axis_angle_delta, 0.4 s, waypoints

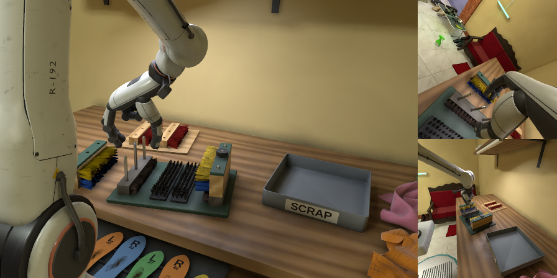R 519 173 126, 25 6 -97, -23 97 0, 74, tips 22 19 176, 34 114 178, 9 114 178, -14 57 93, -30 56 84. Base. Camera -147 -295 461, 86 35 -38, 39 -92 4

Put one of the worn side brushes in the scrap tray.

position: 0.0 -0.1 -6.4; rotation: 0.24 -0.95 0.18 0.1; gripper: 6.2; thumb: 0.0 1.1 -0.1; index: 0.0 -0.6 0.0; middle: 0.0 -0.6 -0.1; ring: 0.0 0.0 -0.1; little: 0.0 0.0 -0.1
base: 0.0 0.0 0.0
